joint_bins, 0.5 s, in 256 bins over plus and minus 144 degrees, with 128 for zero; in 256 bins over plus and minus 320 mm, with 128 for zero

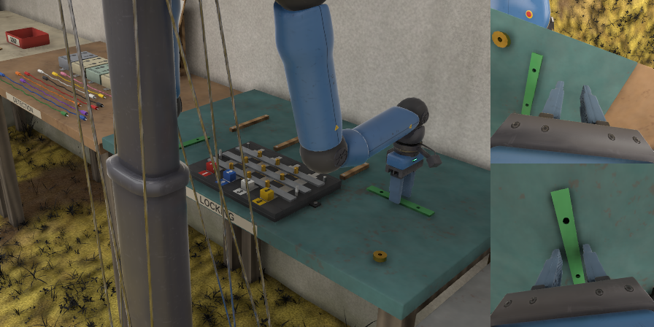R joints 1 8 88 0 -96 -91, 489 -221 21, 0 0 -100, -100 0 0, 38. L joints 65 -2 112 0 -111 -57, 221 521 90, -1 0 -100, -14 99 0, 31. Torso joints 787. Base. Camera -710 -920 769, 61 65 -44, 73 -68 0

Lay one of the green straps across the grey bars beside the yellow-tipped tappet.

128 128 126 128 129 128 7 128 128 128 128 128 128 84 128 128 128 128
